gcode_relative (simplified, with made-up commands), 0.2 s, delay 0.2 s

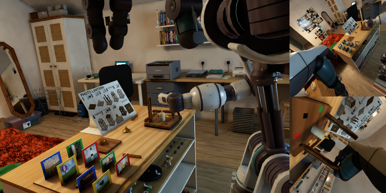R 283 -689 199, -32 -95 2, 95 -32 -4, 13, tips 21 40 153, 33 74 154, 8 73 155. L 247 454 572, 0 0 -100, -71 70 0, 119, tips 22 14 152, 30 -130 154, 6 -130 154. Base. Camera 202 705 568, 17 -95 -25, -98 -16 -8

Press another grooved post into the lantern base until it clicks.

T1 G91 G1 X0.0 Y0.0 Z0.0 A0.0 B0.0 C0.0 S0.2
